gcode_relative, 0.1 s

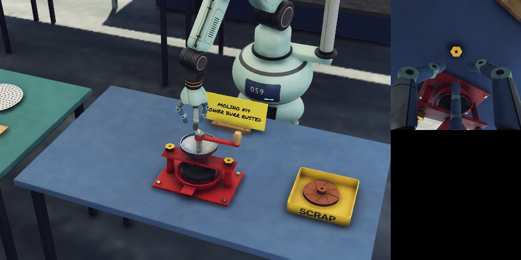R 449 -154 898, 0 0 -100, 0 100 0, 44, tips 0 -29 146, 26 15 146, -26 15 146. Base. Camera 2041 475 2047, -77 -30 -57, -36 93 0

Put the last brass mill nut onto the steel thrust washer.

G91 G1 X-1.5 Y-0.7 Z-9.3 A0.0 B0.0 C0.0 S43.6
